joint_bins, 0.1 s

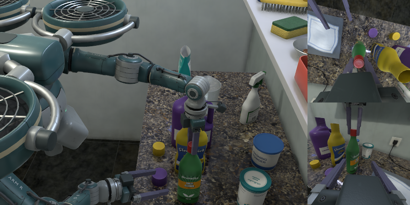R joints 51 13 -114 85 -47 -51 116, 384 90 190, 75 61 -26, 63 -78 1, 80. L joints 79 17 -75 35 75 -88 -137, 471 205 256, 0 0 -100, -45 89 0, 31. Torso joints 880. Camera 538 -599 1007, -19 79 -58, 97 24 0

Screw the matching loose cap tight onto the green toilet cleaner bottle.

128 128 128 128 128 128 128 255 128 127 128 126 128 129 127 1 128
